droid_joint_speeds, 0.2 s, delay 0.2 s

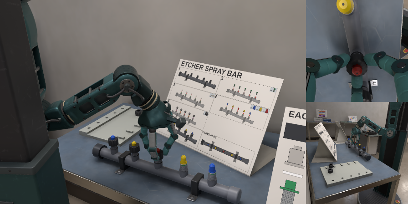R joints 79 -8 125 9 -78 167, 156 -294 91, -1 -1 -100, -43 90 0, 25, tips 0 -21 152, 18 10 152, -18 10 151. Torso joints 743. Base. Camera -610 -416 556, 92 15 -37, 14 -99 -6

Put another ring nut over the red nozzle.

[-0.04, -0.03, 0.02, -0.10, 0.05, 0.13, 0.83, 0.000, -0.046, 0.015, 0.056, 0.030, 0.021, -0.056, 0.030, 0.021, 0.000, 0.000, 0.000, 0.00]
